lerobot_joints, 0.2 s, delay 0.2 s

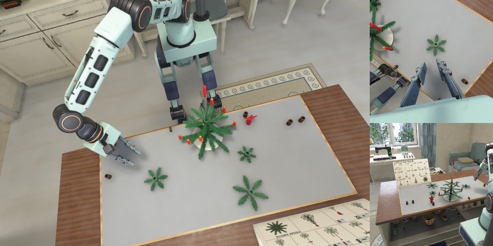R joints 28 51 -22 64 39 73 -105, 575 -323 150, 21 27 -94, 76 -65 -2, 34. Torso joints 336. Camera 842 -82 849, -44 -1 -90, 23 97 -13
{"j1.pos": 27.8, "j2.pos": 50.9, "j3.pos": -22.1, "j4.pos": 64.2, "j5.pos": 38.7, "j6.pos": 73.5, "j7.pos": -105.2, "grip.pos": 25, "t1.pos": 336.1}

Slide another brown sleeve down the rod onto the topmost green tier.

{"j1.pos": 37.6, "j2.pos": 58.2, "j3.pos": -21.4, "j4.pos": 56.6, "j5.pos": 45.6, "j6.pos": 71.0, "j7.pos": -100.0, "grip.pos": 25, "t1.pos": 335.6}
